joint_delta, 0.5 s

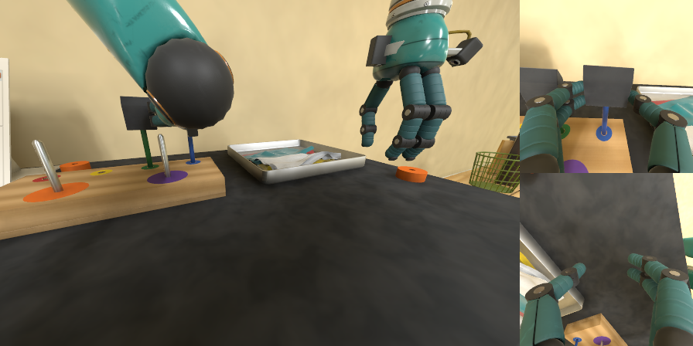R joints 98 70 -59 115 96 -96 -112, 457 -188 110, 1 1 -100, -100 0 -1, 61, tips 0 -39 146, 12 39 147, -12 39 147. L joints 133 36 -126 121 -146 107 58, 578 154 143, 91 40 -14, 40 -91 -1, 57, tips 0 38 145, 12 -36 147, -12 -36 147. Torso joints 408. Base. Head 0 20. Camera 192 0 157, 94 0 -34, 0 -100 0

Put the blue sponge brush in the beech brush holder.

Rt500500500i500500500m500500500 L500500500500500500500510t500506500i500494500m500494500 B500500500
